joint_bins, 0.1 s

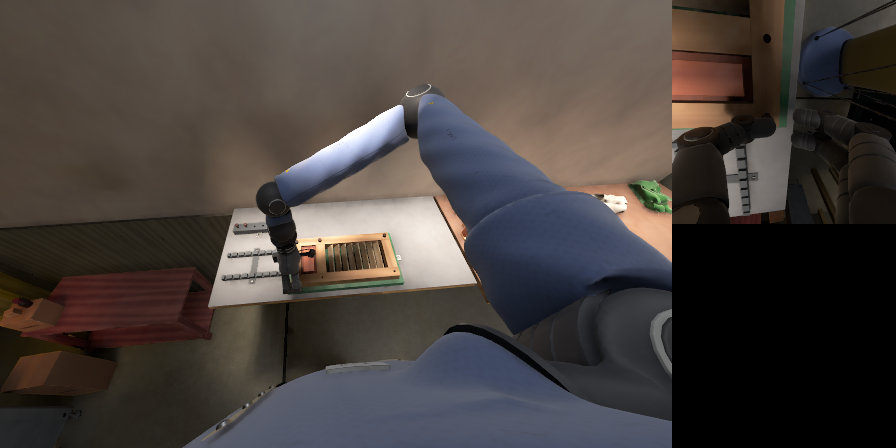R joints 87 18 -112 117 -68 -6 18, 509 28 80, -14 2 -99, -97 18 14, 18, tips 0 -21 158, 15 19 160, -15 20 160. Torso joints 925. Base. Head -15 50. Camera 132 -24 836, 61 -16 -77, -26 -97 0

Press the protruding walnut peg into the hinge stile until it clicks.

127 128 128 127 128 128 127 31 128 128 128 128 128 128 128 128 128 127 128 128 128 128 128
